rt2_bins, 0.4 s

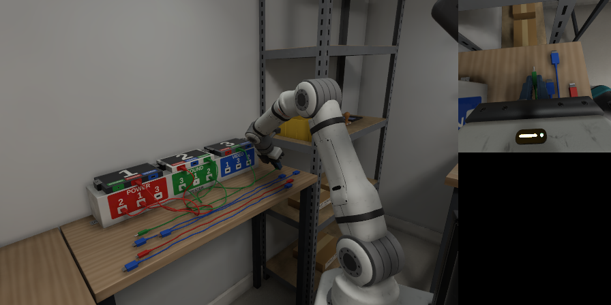R 426 -471 40, -22 -56 -80, -93 37 0, 9. Camera 94 611 481, 44 -84 -31, -89 -45 -5

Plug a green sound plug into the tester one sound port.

0 125 193 160 128 129 181 255
